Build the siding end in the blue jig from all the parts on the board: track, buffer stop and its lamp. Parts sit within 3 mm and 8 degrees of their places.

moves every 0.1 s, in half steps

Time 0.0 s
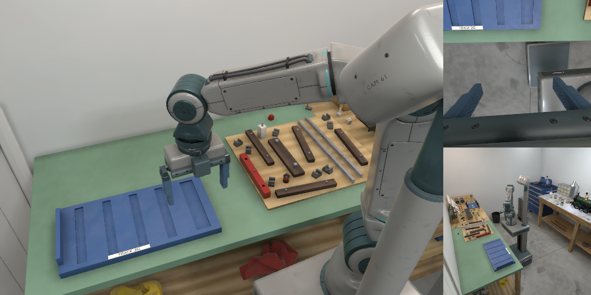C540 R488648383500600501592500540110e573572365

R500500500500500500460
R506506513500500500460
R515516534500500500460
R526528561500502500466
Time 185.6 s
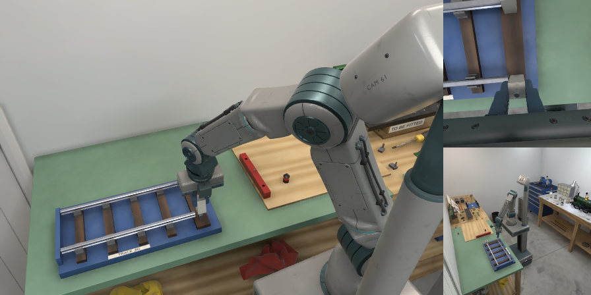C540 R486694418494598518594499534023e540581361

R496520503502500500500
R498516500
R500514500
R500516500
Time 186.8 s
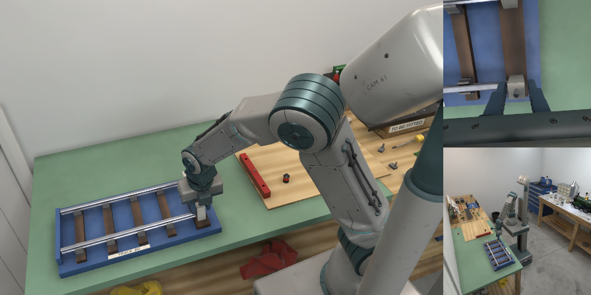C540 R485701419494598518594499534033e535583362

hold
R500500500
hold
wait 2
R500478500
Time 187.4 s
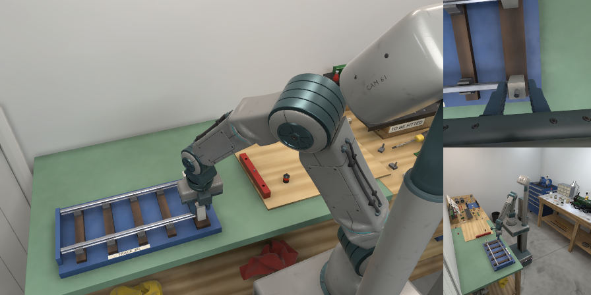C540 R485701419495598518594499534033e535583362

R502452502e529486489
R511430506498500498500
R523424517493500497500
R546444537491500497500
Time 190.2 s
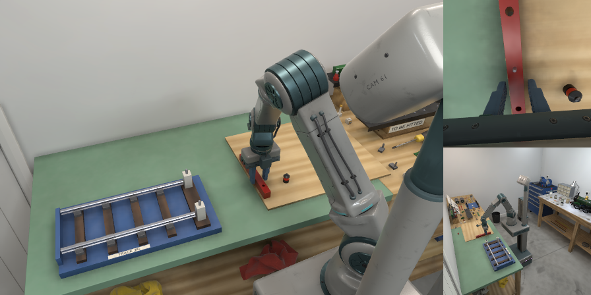C540 R530711457500600501593499536033e536589395

R500510500
hold
hold
R500498500500500500467
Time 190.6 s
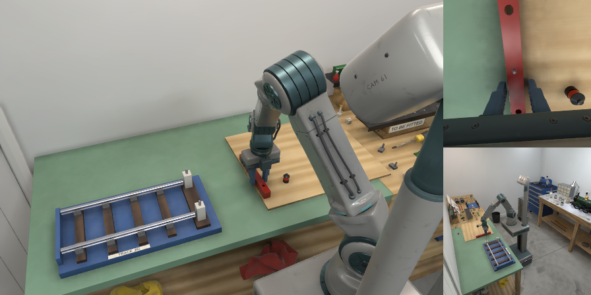C540 R530712457500600501593499536033e535589396

R500500500
hold
hold
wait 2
R500476500
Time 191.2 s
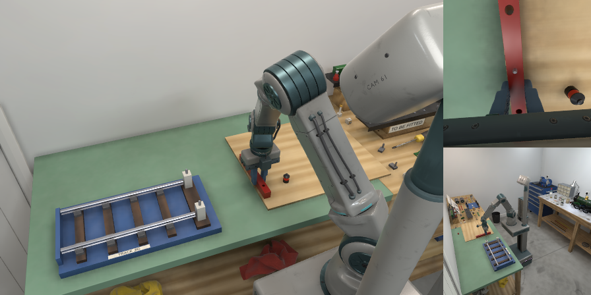C540 R530712457500600501593499536021e535589396

R500448500e513480470
R500420498
R495404495
R480402487500502500500
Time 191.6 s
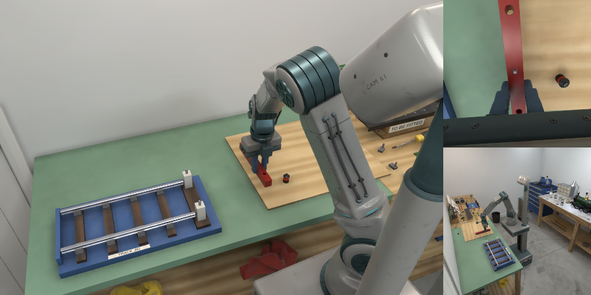C540 R530696457500600501593500536021e542583387

R461414474
R437440459
R423466449e498494460
R414486445
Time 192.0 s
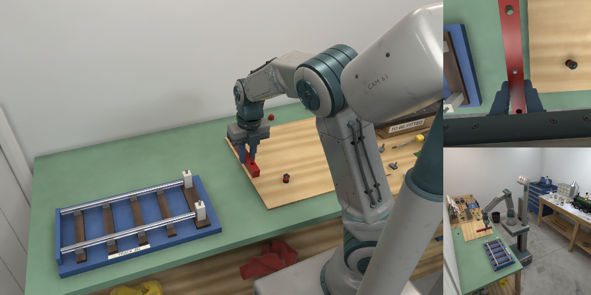C540 R517682449500600502594499535021e546579377

R412496443
R412500443
R412500445500502500500
R412502443
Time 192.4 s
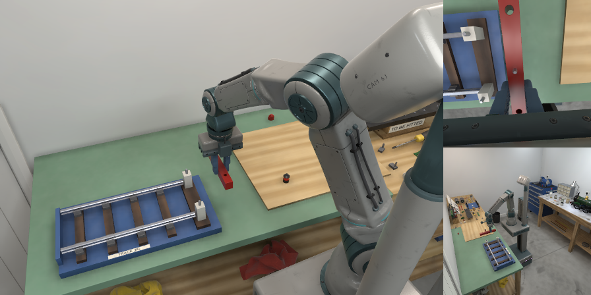C540 R500682438500600502594499535021e541580372

R417506446
R435512458
R455518471e469516485
R477512485
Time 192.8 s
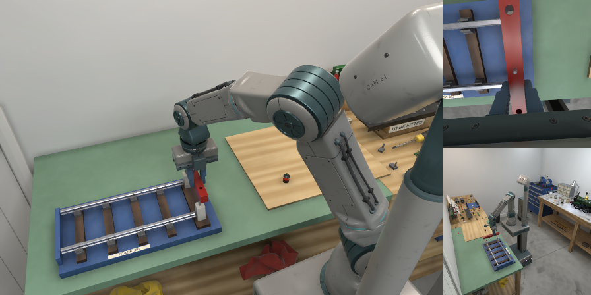C540 R483685427500600502594499534021e534583368

hold
hold
hold
hold
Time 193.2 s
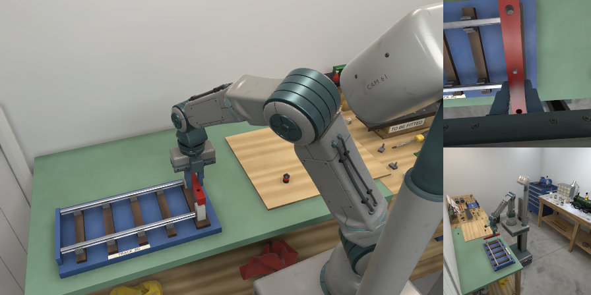C540 R482685427500600502594500534021e533584367

R500512502
R503524504
R500524502
R500518500
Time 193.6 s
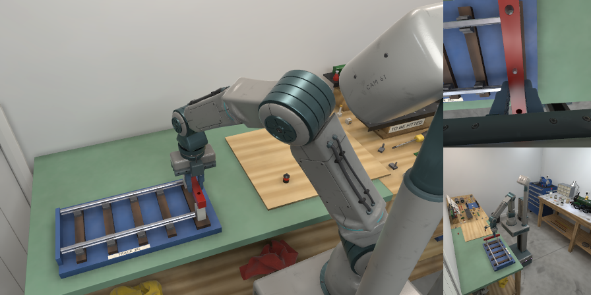C540 R482689427500600502594500534021e532585368

R502514500
R500514502
R500516502
R500514500
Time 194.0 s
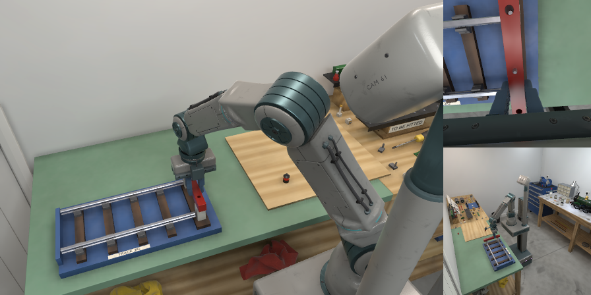C540 R482693427500600502594500534021e530586369

R500508500
hold
hold
R500502500500500500510
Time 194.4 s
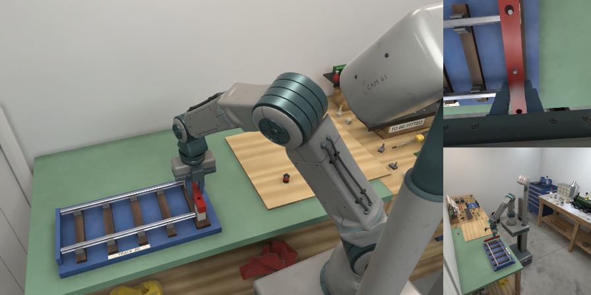C540 R482693427500600502594500534023e529586369

hold
hold
hold
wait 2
R502472500
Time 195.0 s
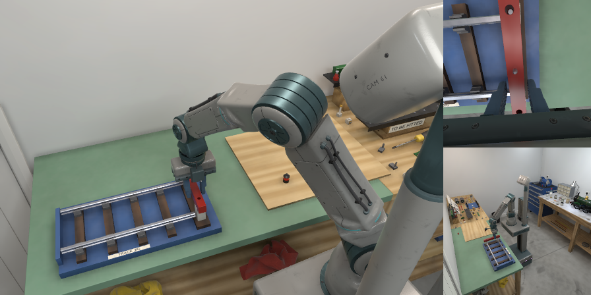C540 R482693427500600501594499534031e529586369

R507448503
R535448515500502500500
R566462532500504500500
R588478543500506500500
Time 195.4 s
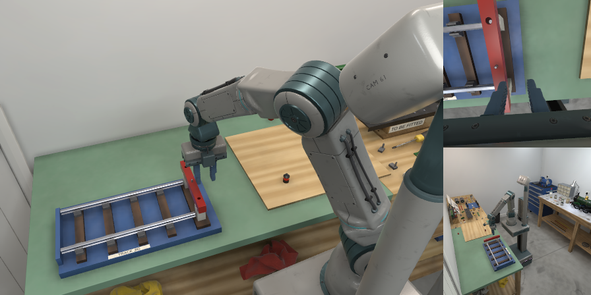C540 R489684430500600502594500533031e538581369

R596490546500508500503e541482514
R599498547500508498500
R599500547500506498500
R599500549500506500500
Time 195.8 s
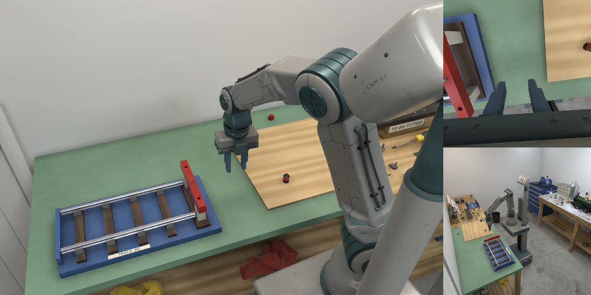C540 R514683442500600501596499527034e547578373

R599500547500508500500
R599500547500508500500
R599502547500506500500
R597512548500506500500
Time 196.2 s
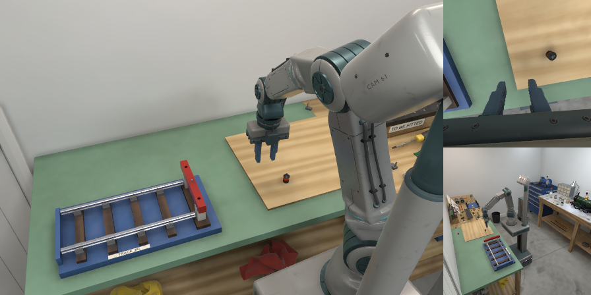C540 R536683452500600501598500522034e553576378

R592526546500508498500e487512536
R579550540500508498500e471520547
R562570531500506500500e466526556
R537570518500504500500
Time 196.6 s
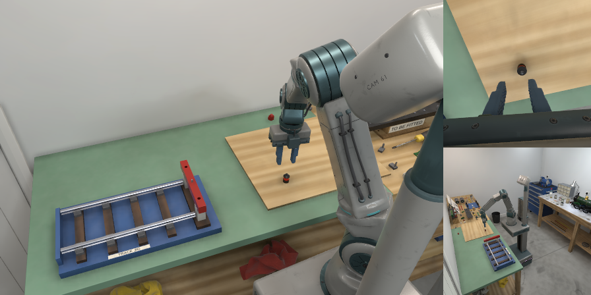C540 R551693459500600500598500518034e549580389

R518556509
R504530501502502500500
hold
hold
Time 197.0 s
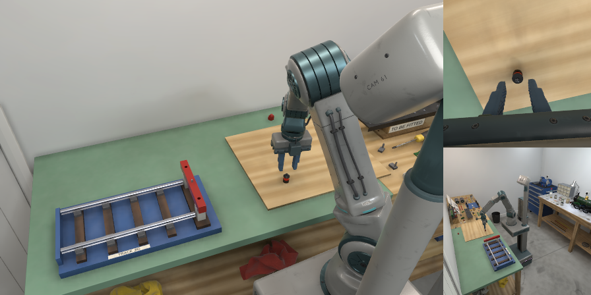C540 R553701460500600501599500516034e546583394

hold
R500500500
hold
R502508500
R502520500500500498500
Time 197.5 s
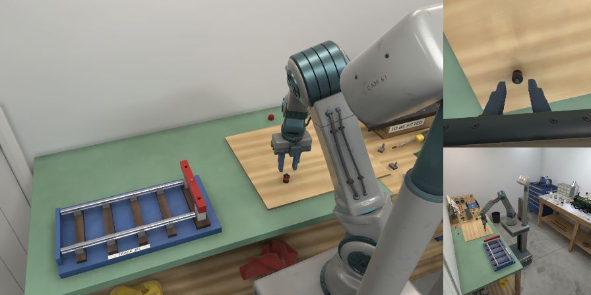C540 R553702460501600501599499516034e546583394

R502532500
R500542500
R500542500
R500536500
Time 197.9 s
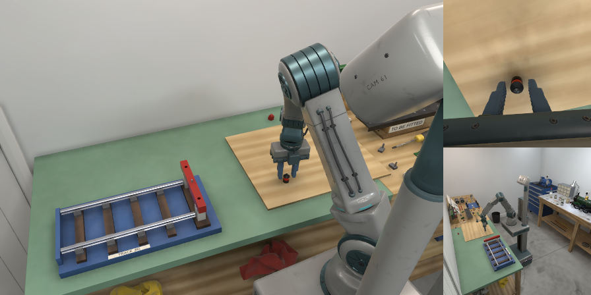C540 R553709460501600501599499516034e543587399

R500526500
R502516500
R500508500
hold
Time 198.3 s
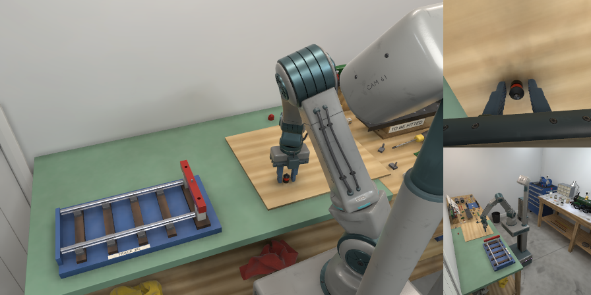C540 R553714460501600501599499516034e542589402

hold
R500500500502500500466
hold
hold
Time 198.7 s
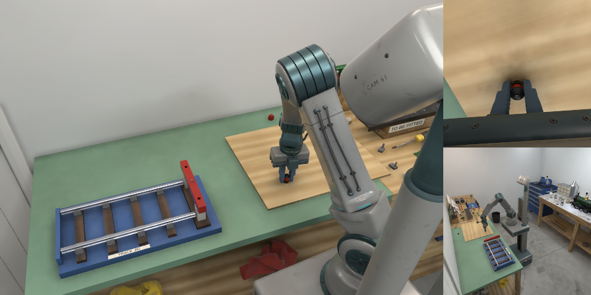C540 R553714460501600501599498516019e542588402

hold
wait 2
R500474500500496500500
R500446500500494500500
R500420498500486500500
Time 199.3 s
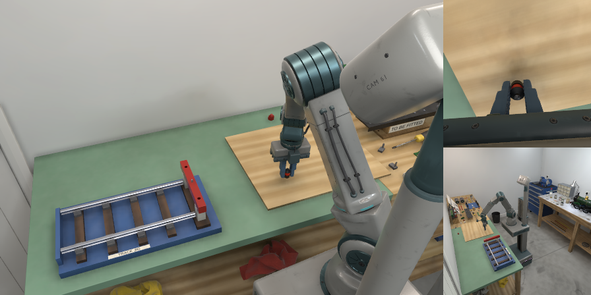C540 R553708460501600502598498518019e544586398

R495406497498478500500e536464444
R481402493498476500500
R464406487500476500500
R442424479500476500500
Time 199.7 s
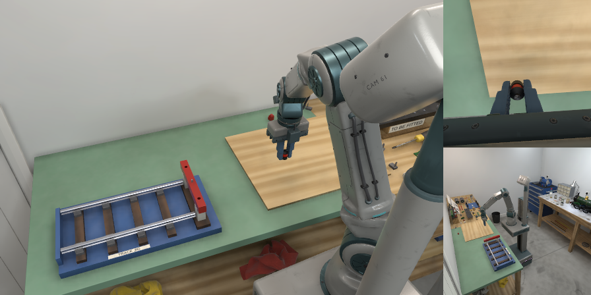C540 R547685458501600502593499537019e553578385

R425444471500476500500
R410468468500476500500
R403486465498476500500
R401496465498476500500e472506486
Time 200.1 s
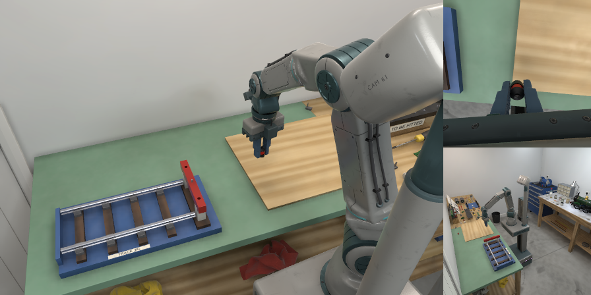C540 R527679451501600501585499553019e555576379

R401500465500476500500e465508485
R399500465500476500500
R401500465500476500500
R401500465500476502500
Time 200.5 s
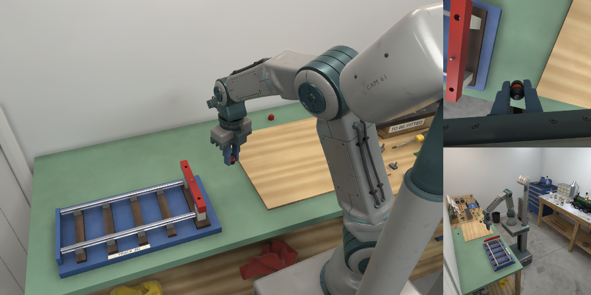C540 R505679443501600502573498568019e547578376

R401500465500476502500
R402502467500476502500
R406506466500476502500
R427512473500482500500e456522493
